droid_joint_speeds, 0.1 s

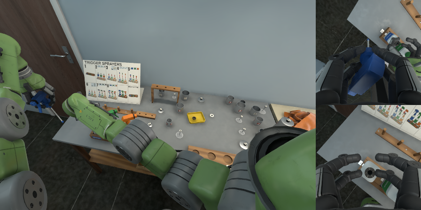R joints -33 41 40 8 142 70 -75, 719 134 193, 57 4 -82, 7 -100 1, 25, tips 18 -21 131, 18 20 131, -18 20 131, -18 -21 131. L joints 7 71 28 5 46 -129 135, 706 271 344, 0 0 -100, 9 -100 0, 11, tips 19 14 146, 18 -13 146, -18 -13 146, -18 14 146. Torso joints 774. Base. Head -22 48. Camera 110 -27 819, 62 -25 -74, -37 -93 0

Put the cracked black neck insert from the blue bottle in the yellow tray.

[0.00, 0.01, -0.02, 0.00, 0.00, 0.00, 0.00, 0.80, 0.000, 0.000, 0.000, 0.000, 0.000, 0.000, 0.000, 0.000, 0.000, 0.000, 0.000, 0.000, 0.00, 0.01, -0.02, 0.01, 0.00, 0.00, 0.00, 1.00, -0.001, -0.016, -0.002, 0.000, 0.029, -0.010, 0.010, 0.018, -0.009, 0.000, -0.028, -0.020, 0.000, 0.000, 0.000, 0.00, 0.00, 0.00]
